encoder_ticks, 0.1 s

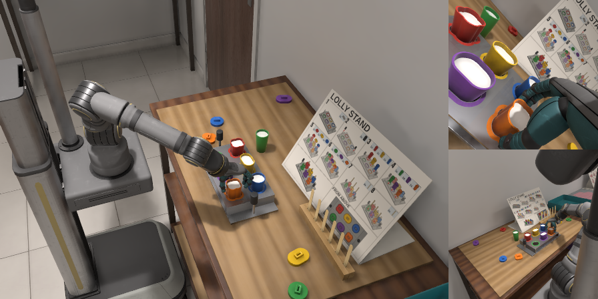R joints 108 31 63 99 5 42 -57, 382 -330 86, 2 1 -100, 100 -1 2, 54, tips 13 5 105, 21 72 106, 6 71 105. Torso joints 422. Base. Camera 49 -1163 1046, 25 70 -67, 94 -34 0
3276,2403,2763,3177,2102,2520,1397,54,13,5,105,21,72,106,6,71,105,422,0,0,2048

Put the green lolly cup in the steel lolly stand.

3276,2403,2763,3177,2102,2521,1397,56,13,5,105,20,73,105,6,73,105,422,0,0,2048
